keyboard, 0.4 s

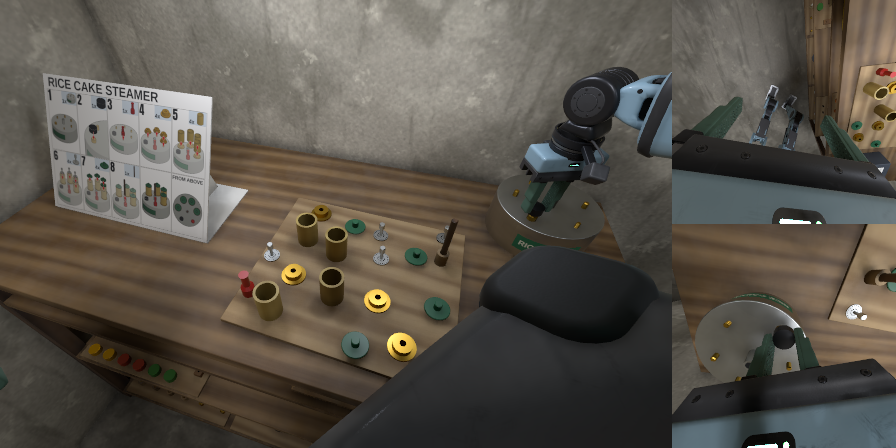R 382 411 462, 0 100 0, -100 0 -9, 29. L -292 245 42, 0 100 0, 62 0 78, 110. Base. Head -36 45. Camera 536, 0 71 71, 100 0 0

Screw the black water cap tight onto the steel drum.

R> d6 f3 w2 q1 x10
